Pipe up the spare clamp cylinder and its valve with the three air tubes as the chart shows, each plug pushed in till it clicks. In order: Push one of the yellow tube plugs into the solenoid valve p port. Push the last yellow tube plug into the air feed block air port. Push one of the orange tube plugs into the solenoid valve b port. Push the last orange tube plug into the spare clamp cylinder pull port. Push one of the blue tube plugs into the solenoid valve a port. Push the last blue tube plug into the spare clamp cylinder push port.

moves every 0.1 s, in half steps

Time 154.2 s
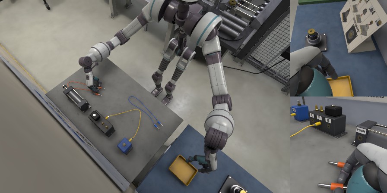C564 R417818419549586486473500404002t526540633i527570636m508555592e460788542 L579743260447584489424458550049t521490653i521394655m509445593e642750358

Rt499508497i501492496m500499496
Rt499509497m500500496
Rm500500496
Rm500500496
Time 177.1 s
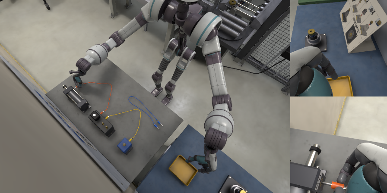C564 R375810418497583444438542566001t526542633i528570636m509556579e451779527 L578743260447584489424458550049t521490653i521394655m509445593e642750358

hold
hold
R498500499t501507497i501493497m500499501
R495500496503502499500t501510495i501490495
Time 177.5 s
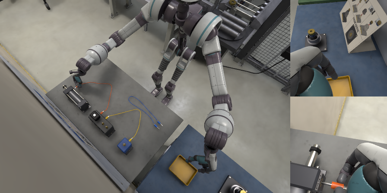C564 R375810418497583444438542566001t526542633i528570636m509556579e451779527 L578743260447584489424458550049t521490653i521394655m509445593e642750358

R494500493
R494500493503500499500t502512495i502490495m500501499
R494502493t503514494i503488494
R492502493501500498500t503516493i503486493
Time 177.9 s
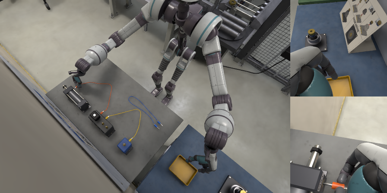C564 R374809418497584445439542567000t524542633i528569636m509556579e450778525 L579742260447584489424458550049t521490653i521394655m509445593e642750358

R491504490501500496500t504517491i503484491
R491502490t505519490i501482489
R492502488503500499500t506521489i502481488
R492504488m500500499
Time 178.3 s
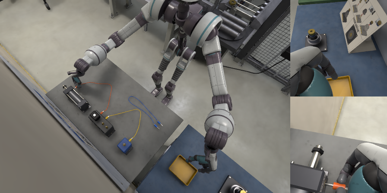C564 R374809417498584446439542568000t522543633i527569635m509556579e450777523 L579742260446584489424458550049t521490653i521394655m509445593e642750358

R490504488
R491506490
R491504490
R490504488
